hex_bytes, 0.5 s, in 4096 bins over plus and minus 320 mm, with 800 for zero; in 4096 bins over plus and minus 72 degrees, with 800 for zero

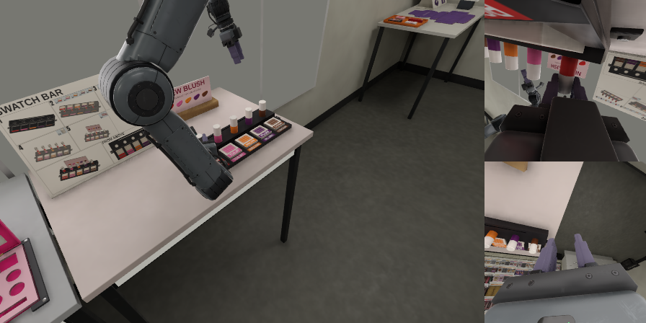R -31 396 1100, 33 94 -9, 29 0 96, 36. L -170 516 689, -22 21 95, -97 0 -23, 27. Base. Camera 598, -3 67 74, 100 4 0

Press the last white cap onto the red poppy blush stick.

8008008008008008009D67D87FF7F7800800800FFF800800800
